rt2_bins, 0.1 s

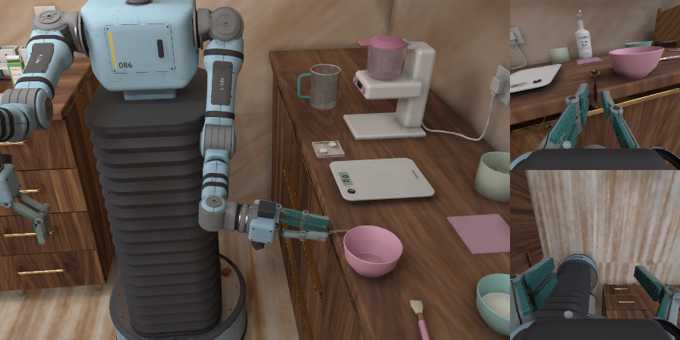R 553 -212 83, 0 0 -100, 0 -100 0, 120. L 487 385 2, 20 97 -11, 97 -22 -12, 22. Camera 1243 185 640, -84 7 -53, 9 100 -1

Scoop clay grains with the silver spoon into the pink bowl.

0 128 128 128 128 128 128 0 128 128 128 128 128 128 255
